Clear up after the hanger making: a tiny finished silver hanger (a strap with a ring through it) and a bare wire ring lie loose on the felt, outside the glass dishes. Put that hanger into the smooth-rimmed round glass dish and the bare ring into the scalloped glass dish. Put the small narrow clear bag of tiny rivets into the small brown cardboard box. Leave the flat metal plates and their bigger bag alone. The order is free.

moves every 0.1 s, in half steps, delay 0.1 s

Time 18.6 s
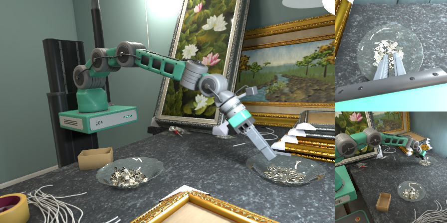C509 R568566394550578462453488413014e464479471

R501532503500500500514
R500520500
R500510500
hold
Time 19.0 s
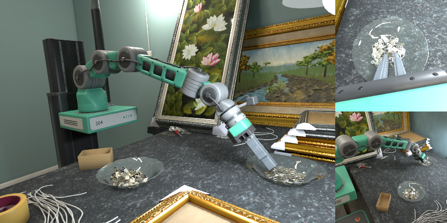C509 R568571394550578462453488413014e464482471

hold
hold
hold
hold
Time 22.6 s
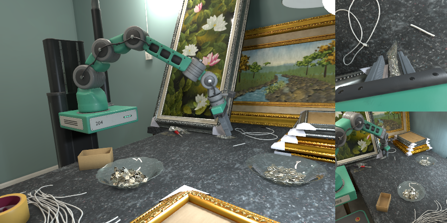C509 R567573493535593509459523412038e467458501

R500522500
R500514500
hold
R500502500
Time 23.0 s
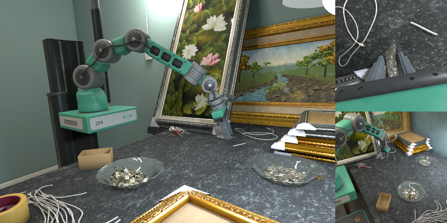C509 R567576493535593508459523412038e468459501

R500502500500500500496
hold
R500502500502500501496
hold
R500500500501500498496
hold
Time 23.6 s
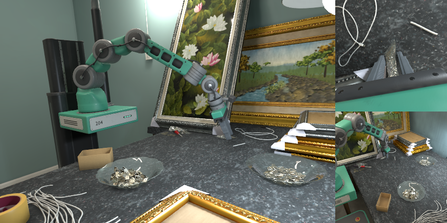C509 R567576493535593509459524412034e468460501

R500500500500500500496
hold
R502500501500500500496
R500500500
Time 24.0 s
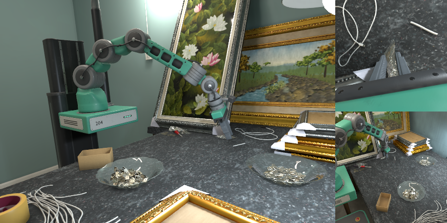C509 R567576493535593509459524412026e468459501

R500500500500500500496
hold
R500498500500500500496
hold
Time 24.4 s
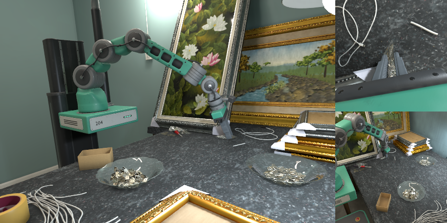C509 R567576493535593509459524412014e468459501

R500500500500500500496
hold
R500500500500500500497
hold
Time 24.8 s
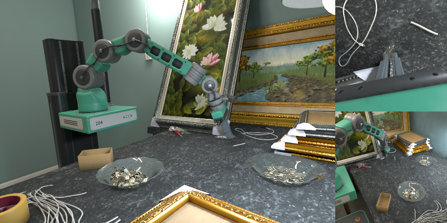C509 R567576493535593509459524412009e468460501

R500500500500500500497
hold
R499498497
R496482494
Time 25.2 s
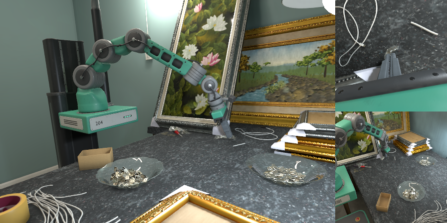C509 R567576493535593509459524412001e468459501

R490462488
R482438479500500500505
R476426472
R480432474
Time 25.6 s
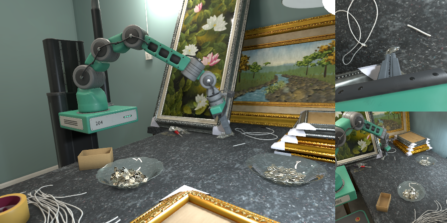C509 R565569490535593509459524412001e465454500

R484452479
R491478490
R497492497
hold
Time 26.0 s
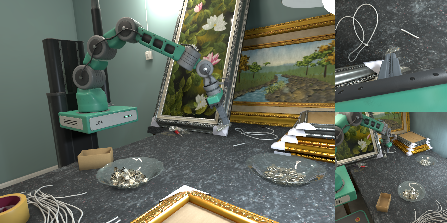C509 R561558486535593509459524412001e460448499

hold
hold
hold
hold
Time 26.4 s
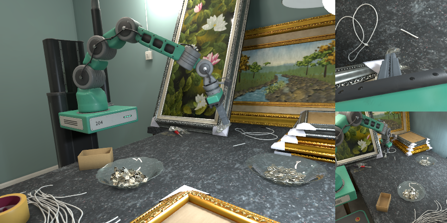C509 R561558486535593509459524412001e460448499

R479490493499498502500
R457480484497498503500
R430472477496496505500
R410474472497494508500
